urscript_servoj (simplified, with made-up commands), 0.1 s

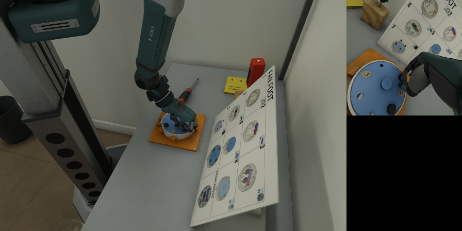R joints 38 78 122 -57 0, 361 -216 44, 0 -1 -100, 79 -61 1, 0, tips 17 40 105, 20 50 106, 7 44 67. Torso joints 839. Base. Camera 247 -704 632, 11 69 -71, 98 -21 -5
servoj([0.6622, 1.3548, 2.1302, -0.9964, -0.0031])
rq_move(255)
set_thumb([0.017, 0.040, 0.105])
set_index([0.020, 0.050, 0.106])
set_middle([0.007, 0.044, 0.067])
set_torso([0.839])
set_base([0.000, 0.000, 0.0000])

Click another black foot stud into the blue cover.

servoj([0.6645, 1.3614, 2.1268, -0.9977, -0.0066])
set_thumb([0.019, 0.051, 0.100])
set_index([0.022, 0.041, 0.101])
set_middle([0.007, 0.044, 0.064])
set_base([0.000, 0.000, -0.0001])
